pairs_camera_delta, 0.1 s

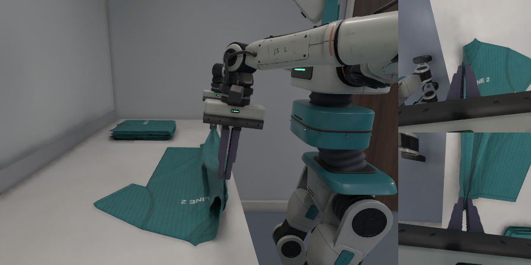R 67 -28 1197, -11 96 26, -99 -11 -1, 8. L 59 94 595, -11 96 26, -99 -11 -2, 6. Base. Camera 399, 1 -97 -26

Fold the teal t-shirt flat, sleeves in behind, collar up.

R: position x=+24 y=+17 z=+5 rotation rx=+0.0 ry=+0.8 rz=-2.9 grip=-1 | L: position x=+24 y=+18 z=+5 rotation rx=+0.0 ry=+0.8 rz=-2.9 grip=-3 | base forward=+0 left=+0 turn_left=+0.0
